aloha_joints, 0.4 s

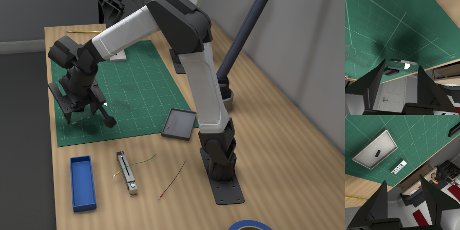R joints -27 -18 126 47 61 -5, 316 -339 118, 55 27 -79, 13 90 40, 75. L joints 31 21 107 25 76 -24, 411 59 18, 26 -45 -85, 86 51 0, 75. Camera 314 953 660, -15 -80 -58, -99 14 6
[0.544, 0.361, 1.859, 0.429, 1.321, -0.426, 1.00, -0.465, -0.314, 2.192, 0.820, 1.057, -0.087, 1.00]

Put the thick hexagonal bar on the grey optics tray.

[0.546, 0.362, 1.863, 0.406, 1.321, -0.422, 1.00, -0.465, -0.314, 2.192, 0.820, 1.057, -0.087, 1.00]
